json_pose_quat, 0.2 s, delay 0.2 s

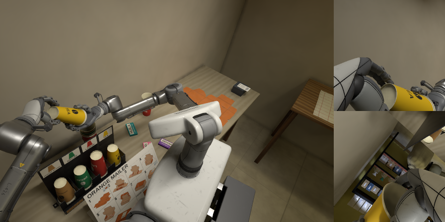R 614 -57 496, 10 71 70, 9 69 -72, 65, tips 12 11 134, 25 91 135, 6 94 136, -11 89 131. L 609 9 563, 8 -62 -78, -73 50 -47, 51, tips 13 -17 134, 26 -83 135, 7 -86 135, -10 -44 63. Base. Camera 17 325 1164, 28 -67 -69, -87 -48 12
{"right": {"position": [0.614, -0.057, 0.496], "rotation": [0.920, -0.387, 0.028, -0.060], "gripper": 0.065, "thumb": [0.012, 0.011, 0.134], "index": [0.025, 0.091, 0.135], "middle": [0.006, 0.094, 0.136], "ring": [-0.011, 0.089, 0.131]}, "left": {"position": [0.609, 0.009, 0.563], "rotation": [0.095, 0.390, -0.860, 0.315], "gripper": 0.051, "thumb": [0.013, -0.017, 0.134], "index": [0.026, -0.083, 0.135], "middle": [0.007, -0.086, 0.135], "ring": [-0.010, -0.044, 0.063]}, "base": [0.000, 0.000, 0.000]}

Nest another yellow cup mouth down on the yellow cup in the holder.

{"right": {"position": [0.615, -0.055, 0.498], "gripper": 0.067, "thumb": [0.012, 0.010, 0.134], "index": [0.025, 0.093, 0.135], "middle": [0.006, 0.095, 0.136], "ring": [-0.011, 0.090, 0.131]}, "left": {"position": [0.609, 0.009, 0.564], "gripper": 0.036, "thumb": [0.012, -0.023, 0.133], "index": [0.025, -0.079, 0.135], "middle": [0.007, -0.082, 0.135], "ring": [-0.011, -0.045, 0.062]}}
